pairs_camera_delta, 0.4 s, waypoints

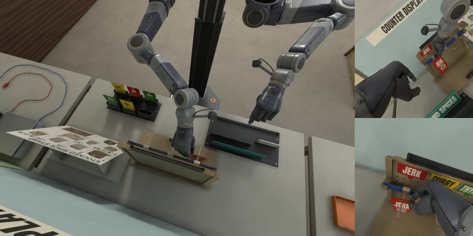R 57 144 677, 30 59 75, -43 78 -45, 0, tips 15 40 124, 16 55 125, 6 45 63, -10 43 56, -22 42 50. L 289 3 644, -22 72 66, 47 -51 72, 9, tips 15 -30 124, 15 -64 126, 6 -44 74, -10 -40 66, -22 -39 60. Base. Camera 874, 0 -44 -90

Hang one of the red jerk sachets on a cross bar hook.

R: position x=+0 y=-9 z=-14 grip=+1 thumb thumb_x=+0 thumb_y=-4 thumb_z=+0 index index_x=-1 index_y=+5 index_z=+0 middle middle_x=+0 middle_y=+0 middle_z=+0 ring ring_x=+0 ring_y=-1 ring_z=+0 little little_x=+0 little_y=+0 little_z=+0 | L: position x=+0 y=+0 z=+0 thumb thumb_x=+0 thumb_y=-1 thumb_z=+0 index index_x=+0 index_y=+0 index_z=+0 middle middle_x=+0 middle_y=+0 middle_z=+0 ring ring_x=+0 ring_y=+0 ring_z=+0 little little_x=+0 little_y=+0 little_z=+0 | base forward=+0 left=+0 turn_left=+0.0
